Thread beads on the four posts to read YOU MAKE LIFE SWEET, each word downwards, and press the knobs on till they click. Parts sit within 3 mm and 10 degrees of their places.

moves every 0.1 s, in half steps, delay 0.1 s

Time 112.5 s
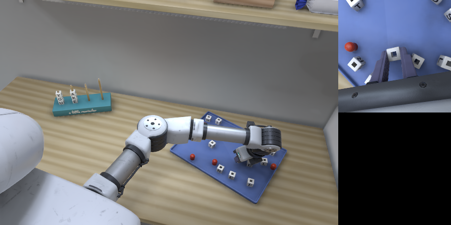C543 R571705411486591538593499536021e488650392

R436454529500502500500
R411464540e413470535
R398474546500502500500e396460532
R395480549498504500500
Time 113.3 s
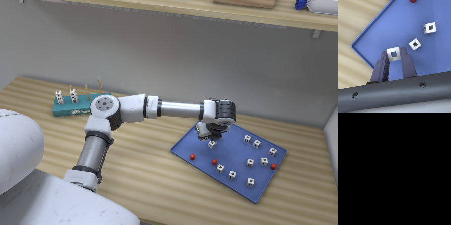C543 R532694428488591539595499531021e449639401

R395484549498502500500
R395484549500504502500
R397484548500504500500
R396484546500504500500
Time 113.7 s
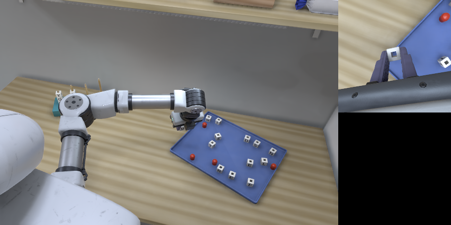C543 R511690438489591539596499529021e428637399

R394486547
R395484549500504502500
R397484548
R395484549500504500500
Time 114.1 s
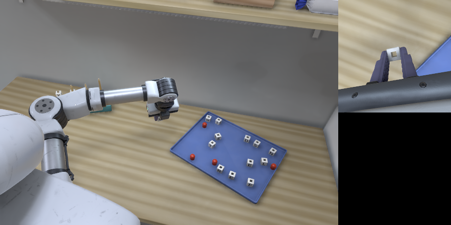C543 R489687448490591540596499527021e410636394

R395484549500504500500
R395484549e435508467
R396484546500504500500
R394486547
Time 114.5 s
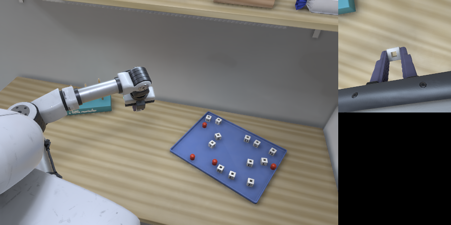C543 R464683460491591540597499523021e396637386

R395484549500504500500
R397484548
R396484546502504500500
R396484546502504502500
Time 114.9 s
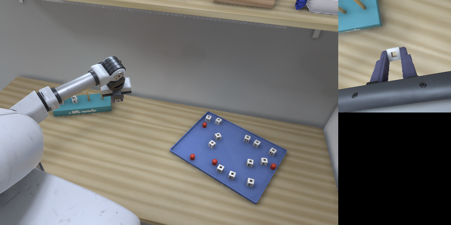C543 R445680469492591540598499521021e388638380

R395484549500504502500
R395486549
R395486549500504500500
R396486546
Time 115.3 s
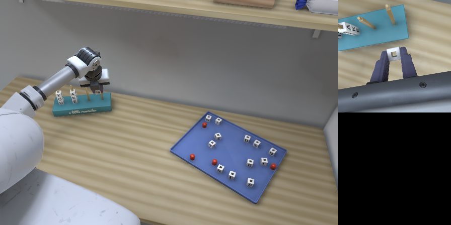C543 R423677479493591540598500519021e384638377

R398488546502504500500
R404492545
R415498539500502500500
R430502532500502502500
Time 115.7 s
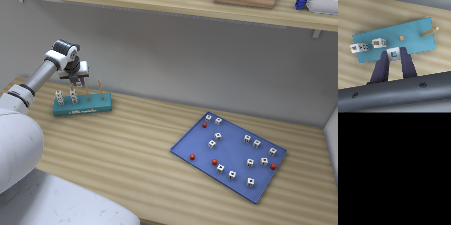C543 R403675488494591541599499517021e385639378

R449504523
R468504514
R485502507
hold
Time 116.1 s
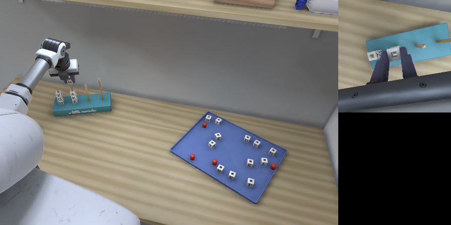C543 R395676492493591541599500516021e386640380

hold
R500500500
R500502500
R500518500
R500532500
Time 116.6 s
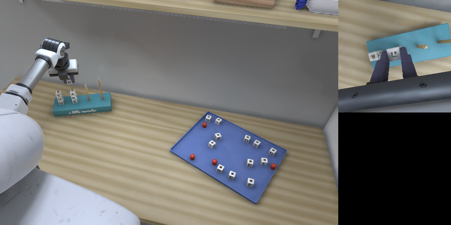C543 R395677492493591541599500516021e386641380

R500532500
R500522500
R500512498
hold
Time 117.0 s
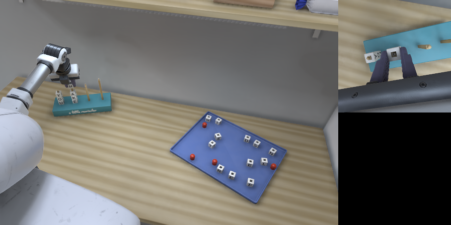C543 R395682492493591541599500516021e385643379

hold
hold
R502510500
R500520502
R500524502
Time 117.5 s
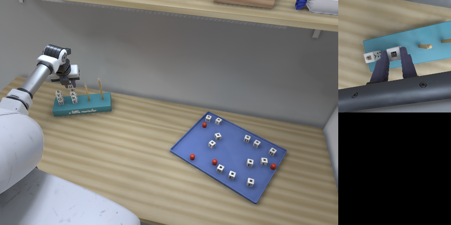C543 R396684491493591541599500516021e385644379

R500520500500502500511
hold
hold
hold
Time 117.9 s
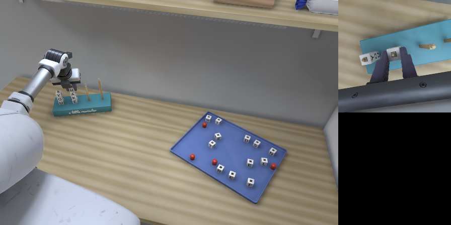C543 R396687492494591541599500515021e385646379

hold
R500500500
hold
hold
R500478500
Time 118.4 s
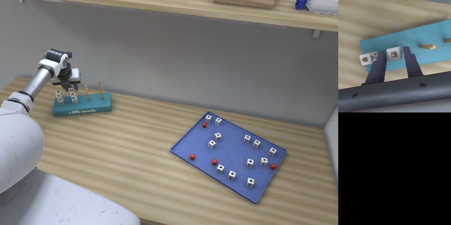C543 R396687492494591541599500515032e385646379

R502454500
R513442496
R533452490
R562474483500498500500
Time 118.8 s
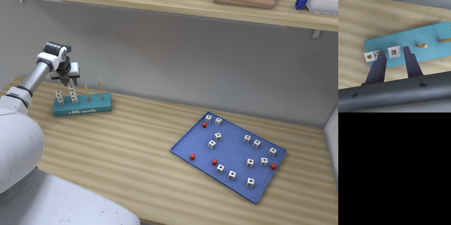C543 R398677491494591541599500515032e386640379

R589496474
R604512470500498500500e500506502
R608518467500498498500e505506507
R610522467500496498500e510504508
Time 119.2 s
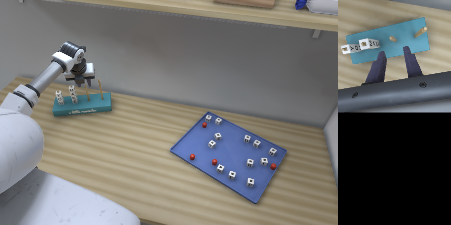C543 R419678485493591541599500517032e386640379

R610522467
R610522467
R608522467498498500500
R610520469
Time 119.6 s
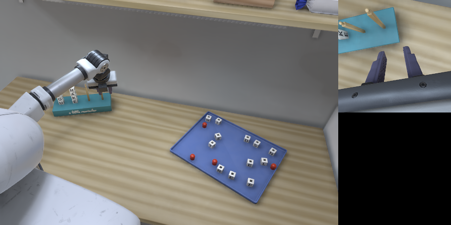C543 R441683477493591541598499519032e390640383

R610520469500496500500
R610522467
R610522467500498500500
R610522467500498498500
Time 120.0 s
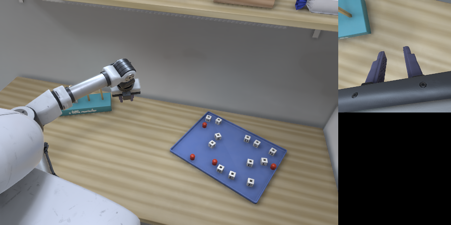C543 R464687471492591541598499521032e400640389

R608522467
R608522467500498500500
R610520469500498500500
R610520469500496500500
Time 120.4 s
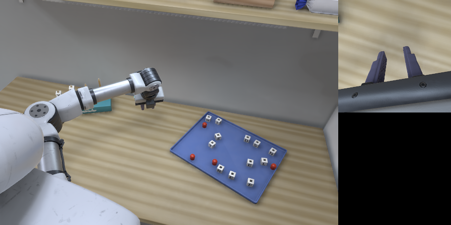C543 R487692464492591540597499522032e413641396

R610522467
R610522467500498500500
R608522467500498500500
R608522467500498500500
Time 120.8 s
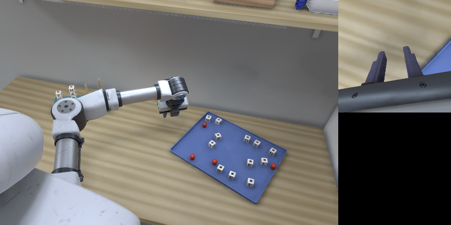C543 R510696457491591540597499525032e431642401

R610520467500498500500
R610520467500498500500
R608522467500498500500
R606522469500498498500
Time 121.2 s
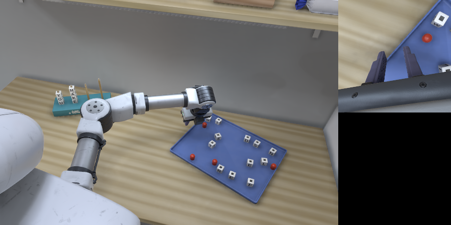C543 R533701450490591539596500526032e452645402

R602518470500498498500
R589516472500498500500
R573514477502498500500
R552510485
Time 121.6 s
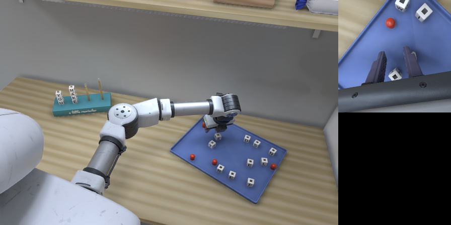C543 R551705444489591539596499528032e470648399

R535506490
R517502495
hold
hold
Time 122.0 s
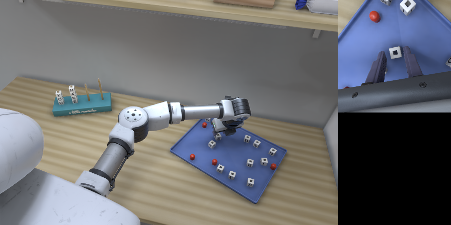C543 R556705443489591540596499528032e474648397

R500510502
R500520502
R500528500
R500528500
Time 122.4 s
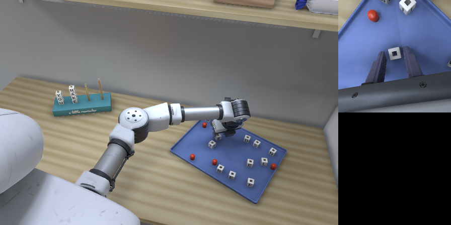C543 R556709443490591539596499528032e475650398

R500524500
R500516500
R500508500
hold
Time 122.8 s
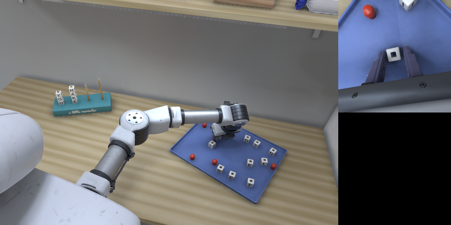C543 R556712443490591539596499528032e475652398

hold
R500500500500500500468
hold
hold
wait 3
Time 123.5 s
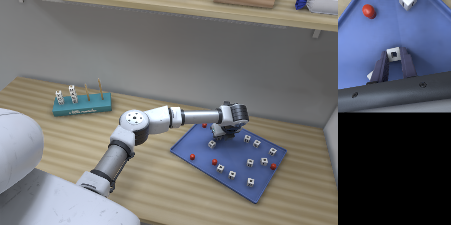C543 R556712443490591539596499528021e475652398

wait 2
R500476500
R496452501
R483438505
R466438512e469474509
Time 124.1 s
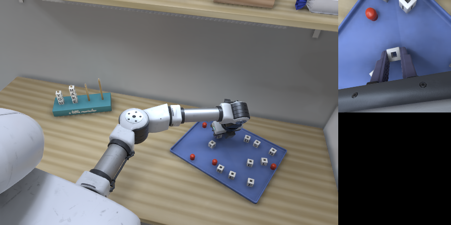C543 R556706443490591540596499528021e473648398

R437446523e438478515
R410456532498502500500
R395466537
R393470537500504500500
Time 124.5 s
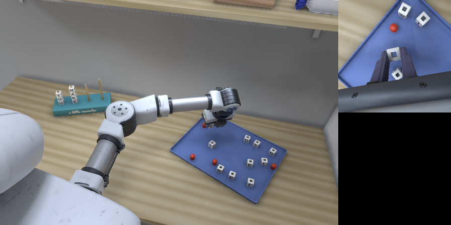C543 R541696448490591539596499527021e457643401

R393474537
R393476537
R393476539498502502500
R393474539
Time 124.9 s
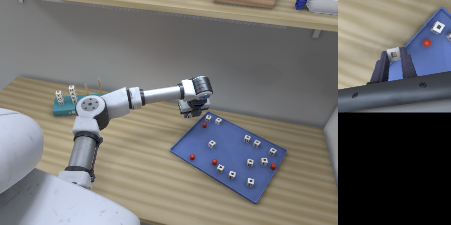C543 R519690456491591540597499525021e437640401

R391474537500504500500
R391476537
R393476537500502500500
R393476539500502500500
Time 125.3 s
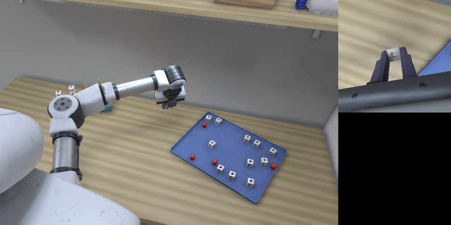C543 R496685464492591540597499523021e419638397

R393474539500504500500
R391474539
R393474537500502502500
R393476537500502502500e449500474
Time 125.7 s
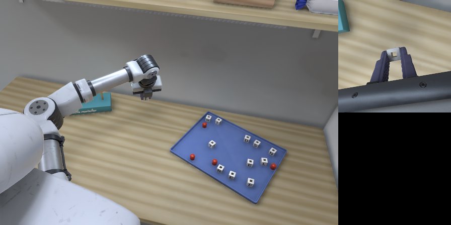C543 R474680472492591540598499521021e406636392

R393476537500502500500e453504476
R391476539500502500500
R393476537500504500500
R393474537
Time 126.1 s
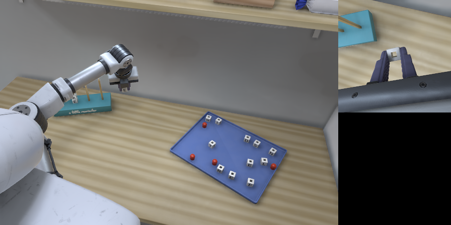C543 R451674480493591541598499519021e397636387

R391476537
R393480539500502500500
R399490536500504502500
R404502533
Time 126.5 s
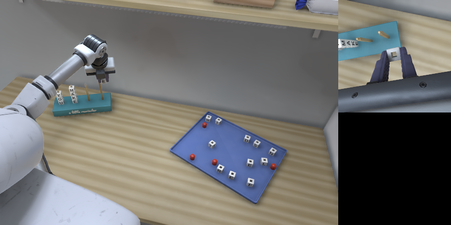C543 R429670488494591541598499517021e394636384

R420518528502502500500
R437530523
R458532515
R473524509
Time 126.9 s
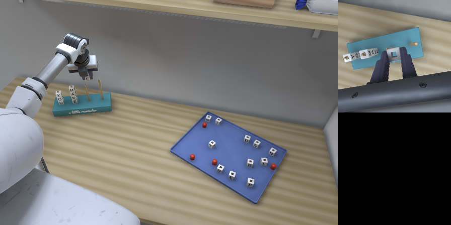C543 R413674493494591541599499516021e392640384

R487512504
hold
hold
hold
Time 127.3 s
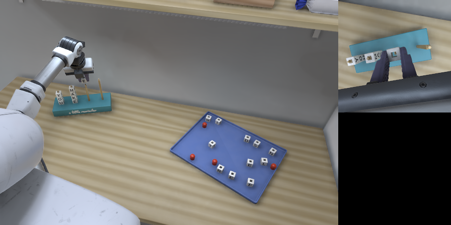C543 R411676494494591541599499516021e392640384

hold
R500516500
R500532500
R500534500
R500524500
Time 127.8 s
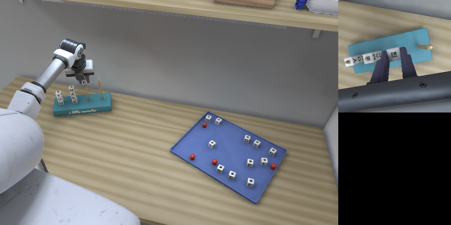C543 R411680494494591541599499516021e391643384

hold
hold
hold
R500516500
